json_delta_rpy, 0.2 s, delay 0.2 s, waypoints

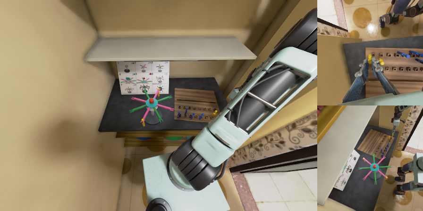R 299 -439 145, 0 0 -100, 4 100 0, 13. Camera -7 118 752, 59 -13 -80, -22 -98 0

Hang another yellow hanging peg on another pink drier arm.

{"arm": {"position": {"x": 5.1, "y": 17.7, "z": 32.8}, "rotation": {"roll": 0.1, "pitch": 0.1, "yaw": 0.1}, "grip": 0.06}}
